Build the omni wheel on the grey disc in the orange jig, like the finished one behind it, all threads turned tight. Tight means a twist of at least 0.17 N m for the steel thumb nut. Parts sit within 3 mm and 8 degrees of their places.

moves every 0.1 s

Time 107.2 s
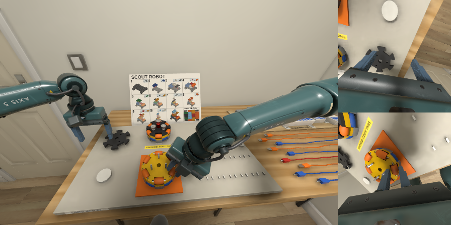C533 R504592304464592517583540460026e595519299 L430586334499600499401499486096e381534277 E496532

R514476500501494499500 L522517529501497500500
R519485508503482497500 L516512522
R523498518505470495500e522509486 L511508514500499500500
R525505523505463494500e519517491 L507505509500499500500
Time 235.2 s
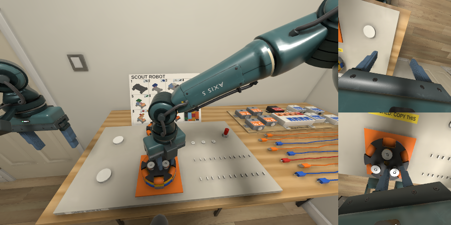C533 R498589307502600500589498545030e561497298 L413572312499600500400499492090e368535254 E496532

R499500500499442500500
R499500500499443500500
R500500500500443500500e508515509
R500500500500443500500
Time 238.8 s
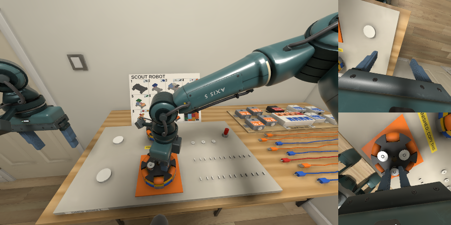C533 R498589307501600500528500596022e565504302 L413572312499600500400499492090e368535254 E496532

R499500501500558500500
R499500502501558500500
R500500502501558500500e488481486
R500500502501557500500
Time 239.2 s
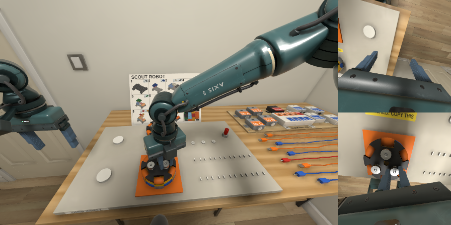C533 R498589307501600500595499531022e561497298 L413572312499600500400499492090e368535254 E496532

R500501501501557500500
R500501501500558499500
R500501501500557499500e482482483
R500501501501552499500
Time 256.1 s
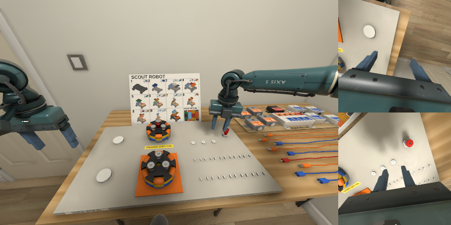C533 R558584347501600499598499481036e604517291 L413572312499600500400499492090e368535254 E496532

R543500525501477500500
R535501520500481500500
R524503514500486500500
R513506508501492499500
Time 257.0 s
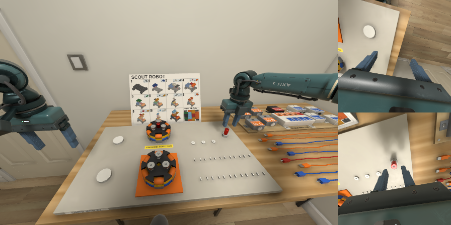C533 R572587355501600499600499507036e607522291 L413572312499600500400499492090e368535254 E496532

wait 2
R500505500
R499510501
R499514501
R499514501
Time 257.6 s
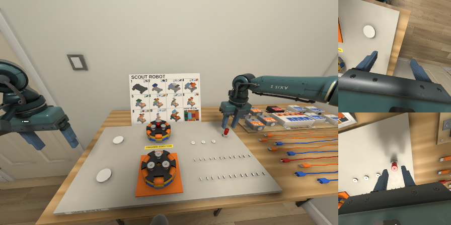C533 R572590355501600499600499507036e607523291 L413572312499600500400499492090e368535254 E496532

R500511500
R500506500
R500503500
R500501500500500500474
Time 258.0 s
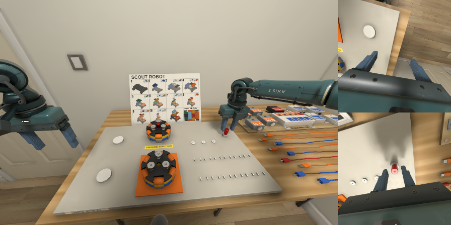C533 R572594355501600499600499507036e607525292 L413572312499600500400499492090e368535254 E496532

hold
hold
hold
hold
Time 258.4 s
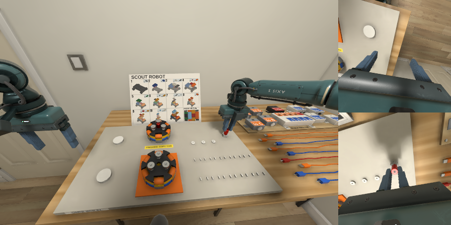C533 R572594355501600499600499507017e607525292 L413572312499600500400499492090e368535254 E496532

hold
R500499500
R500494500
R500488500
R499481500500499500500
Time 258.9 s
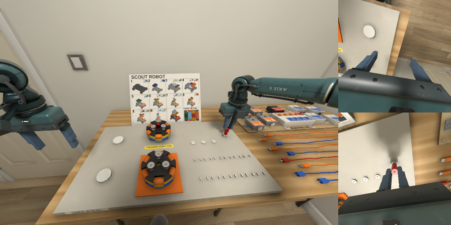C533 R572590355501600499600499507017e607524291 L413572312499600500400499492090e368535254 E496532

R495477498500496500500
R480481488500485500500e497489498
R464488479500473500500e495490500
R454492474499465500500e492491503
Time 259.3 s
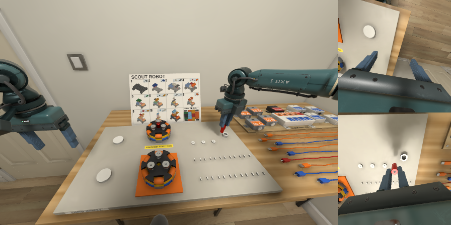C533 R561583349501600500594499535017e606520291 L413572312499600500400499492090e368535254 E496532

R450492471499462500500
R449492470499461500500
R449493470500461500500
R448494470500461500500
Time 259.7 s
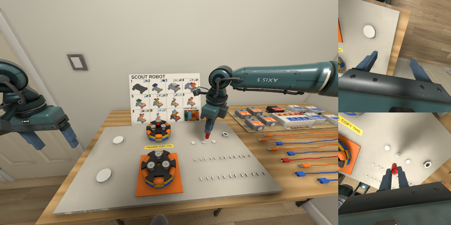C533 R539579337502600500558499582017e600516294 L413572312499600500400499492090e368535254 E496532

R448493471499461501500e474491513
R449493471499461501500
R449492470500461501500
R449493470500461500500
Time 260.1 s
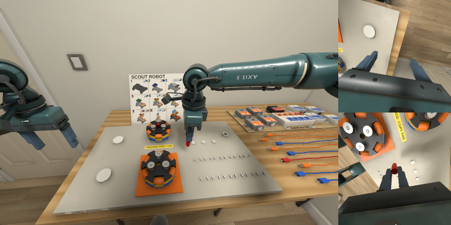C533 R516576324502600501501499600017e588513300 L413572312499600500400499492090e368535254 E496532

R449493471499462500500
R453493473499464500500e462496511
R459495476500469501500e466496507
R470498483500477501500e474499505
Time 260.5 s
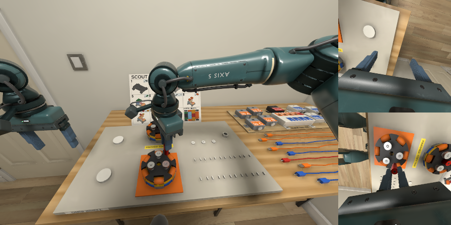C533 R497574313502600501453500588017e571511305 L413572312499600500400499492090e369535254 E496532

R480501489499485501500
R490504495499493500500
R497505498500498500500
R500504500
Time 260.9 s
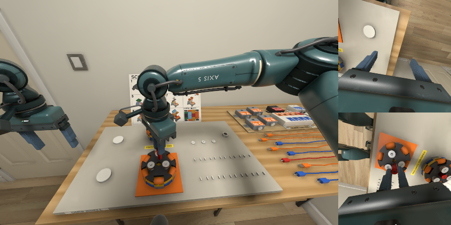C533 R493575311502600500444501583017e566512307 L413572312499600500400499492090e369535254 E496532

hold
hold
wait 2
R500503499
R499506499500500501500
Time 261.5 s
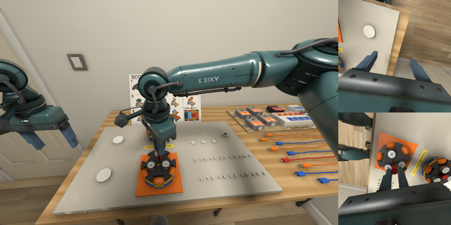C533 R493576311501600500444501583017e566512307 L413572312499600500400499492090e368535254 E496532

R498509498
R497510498500500501500
R497508498501501501500
R499505499
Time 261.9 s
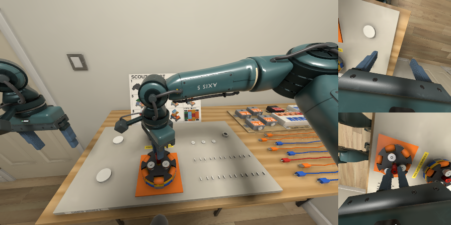C533 R492580310500600501445499583017e566514307 L413572312499600500400499492090e368535254 E496532

R500504500
R500505500
R500505500
R500504500
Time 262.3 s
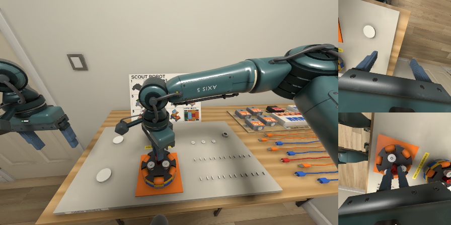C533 R492581311500600501445499583017e566515308 L413572312499600500400499492090e368535254 E496532

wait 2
R501500501
R501495501
R502489501
R503486502
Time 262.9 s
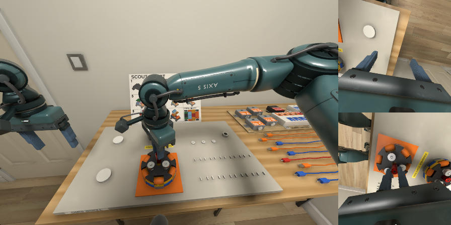C533 R492580311500600501445499583018e566514307 L413572312499600500400499492090e368535254 E496532

R503489502
R502494502
R501497501
hold
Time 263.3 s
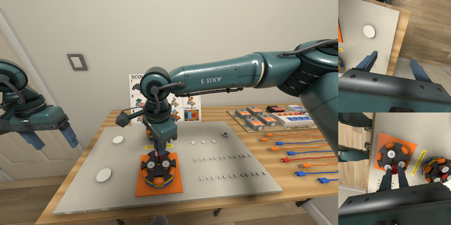C533 R493576311500600501445499583018e567513307 L413572312499600500400499492090e368535254 E496532

hold
hold
hold
R498505498
R496509497499500501500
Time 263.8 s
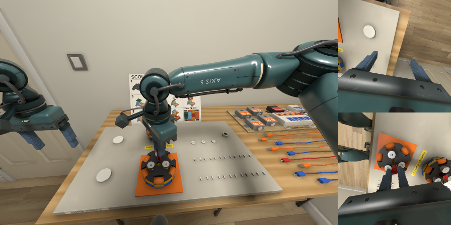C533 R493577311500600501445499583018e567513307 L413572312499600500400499492090e368535254 E496532

R496510497
R497508498
R499506499
R500505500
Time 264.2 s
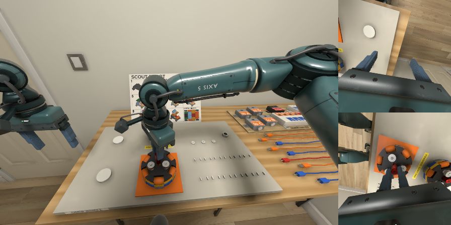C533 R492580310499600500445499583018e566515308 L413572312499600500400499492090e368535254 E496532

R500505500
R500504500
R500503500
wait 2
R500498500
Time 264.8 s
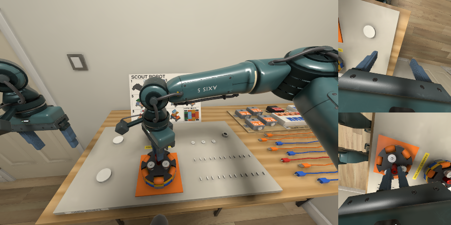C533 R492581310499600500445499583018e566515308 L413572312499600500400499492090e368535254 E496532

R501493500e501493497
R502488501
R503486502
R503489503
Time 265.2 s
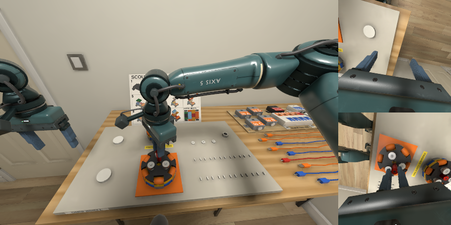C533 R492576311499600500445499583018e567513307 L413572312499600500400499492090e368535254 E496532

R502493502
hold
hold
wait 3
R499503499
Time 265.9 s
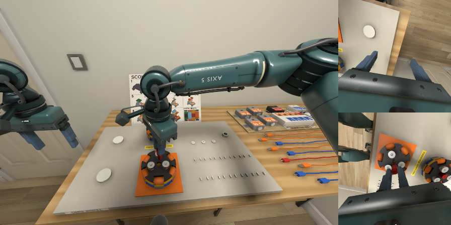C533 R493575311499600500445499583018e567512306 L413572312499600500400499492090e368535254 E496532

R498506498
R497508498
R497508498
R498507498
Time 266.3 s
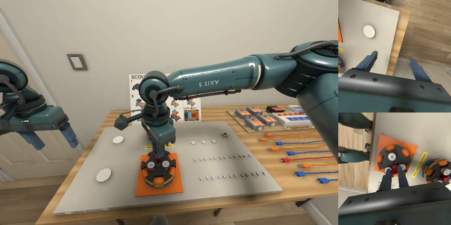C533 R492578310499600500445499583018e566513307 L413572312499600500400499492090e368535254 E496532

R498505499
R499504500
R500505500
R500505500
